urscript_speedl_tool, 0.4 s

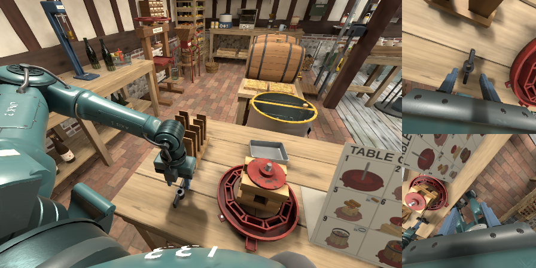R 347 162 31, 0 100 -1, 56 -1 -83, 52. L -73 455 287, 1 100 0, 97 -1 -23, 50. Base. Head 29 40. Camera 531, 0 64 76, 100 0 0

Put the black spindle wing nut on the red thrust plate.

speedl(in_tool([0.000, 0.000, 0.000, 0.00, 0.00, 0.00]), a=5) # right
rq_move(135) # right
speedl(in_tool([-0.004, -0.003, 0.081, 0.00, 0.00, 0.04]), a=5) # left
rq_move(138) # left
set_base([0.000, 0.000, 0.000])
set_head([0.00, 0.00])
